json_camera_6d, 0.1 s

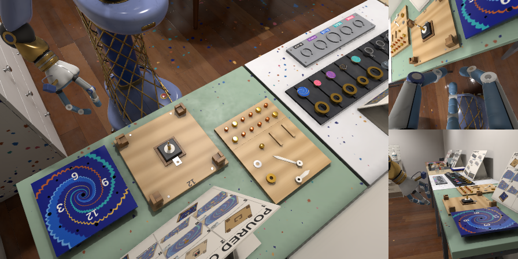R -307 -75 761, 56 67 50, -76 16 63, 30, tips 0 -23 146, 20 11 147, -20 11 147. Base. Camera 715, 1 -50 -86
{"arm": {"position": [-0.307, -0.075, 0.761], "rotation": [-0.340, 0.729, -0.595, -0.757, 0.163, 0.633], "gripper": 0.030, "thumb": [0.000, -0.023, 0.146], "index": [0.020, 0.011, 0.147], "middle": [-0.020, 0.011, 0.147]}, "base": [0.000, 0.000, 0.000]}

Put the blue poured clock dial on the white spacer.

{"arm": {"position": [-0.338, -0.045, 0.751], "rotation": [-0.535, 0.660, -0.527, -0.618, 0.119, 0.777], "gripper": 0.030, "thumb": [0.000, -0.023, 0.146], "index": [0.020, 0.011, 0.147], "middle": [-0.020, 0.011, 0.147]}, "base": [0.000, 0.000, 0.000]}
